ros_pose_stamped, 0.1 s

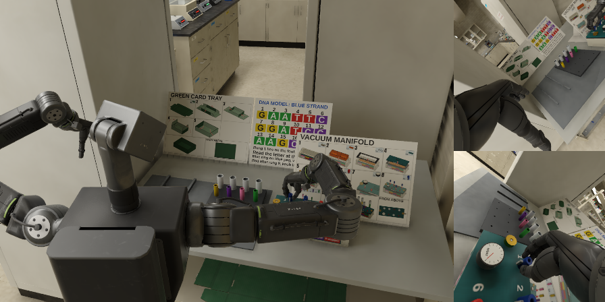R 490 -427 914, 7 7 -100, 68 73 10, 11, tips 12 28 104, 21 51 106, 5 52 105, -8 33 53, -17 31 48. L 399 205 1173, 0 0 -100, -91 42 0, 81, tips 13 10 103, 18 -89 104, 3 -90 105, -11 -90 102, -24 -88 86. Base. Camera -674 -291 1780, 86 6 -50, 5 -100 -4
right_pose: {position: {x: 0.4904, y: -0.4270, z: 0.9141}, orientation: {x: 0.364, y: 0.930, z: 0.047, w: 0.018}}
right_gripper: {position: 0.0113}
right_thumb: {thumb_x: 0.0120, thumb_y: 0.0277, thumb_z: 0.1041}
right_index: {index_x: 0.0206, index_y: 0.0512, index_z: 0.1056}
right_middle: {middle_x: 0.0052, middle_y: 0.0521, middle_z: 0.1053}
right_ring: {ring_x: -0.0078, ring_y: 0.0334, ring_z: 0.0532}
right_little: {little_x: -0.0172, little_y: 0.0312, little_z: 0.0484}
left_pose: {position: {x: 0.3991, y: 0.2054, z: 1.1735}, orientation: {x: -0.538, y: 0.843, z: 0.000, w: 0.001}}
left_gripper: {position: 0.0806}
left_thumb: {thumb_x: 0.0127, thumb_y: 0.0103, thumb_z: 0.1033}
left_index: {index_x: 0.0177, index_y: -0.0890, index_z: 0.1043}
left_middle: {middle_x: 0.0033, middle_y: -0.0895, middle_z: 0.1052}
left_ring: {ring_x: -0.0105, ring_y: -0.0901, ring_z: 0.1021}
left_little: {little_x: -0.0237, little_y: -0.0879, little_z: 0.0857}
base: {forward: 0.0000, left: 0.0000, turn_left: 0.000}

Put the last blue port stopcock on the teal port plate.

right_pose: {position: {x: 0.4930, y: -0.4237, z: 0.9332}, orientation: {x: 0.364, y: 0.930, z: 0.051, w: 0.018}}
right_gripper: {position: 0.0243}
right_thumb: {thumb_x: 0.0120, thumb_y: 0.0207, thumb_z: 0.1041}
right_index: {index_x: 0.0206, index_y: 0.0592, index_z: 0.1056}
right_middle: {middle_x: 0.0052, middle_y: 0.0591, middle_z: 0.1053}
right_ring: {ring_x: -0.0078, ring_y: 0.0334, ring_z: 0.0542}
right_little: {little_x: -0.0168, little_y: 0.0317, little_z: 0.0489}
left_pose: {position: {x: 0.3990, y: 0.2054, z: 1.1736}, orientation: {x: -0.538, y: 0.843, z: 0.000, w: 0.001}}
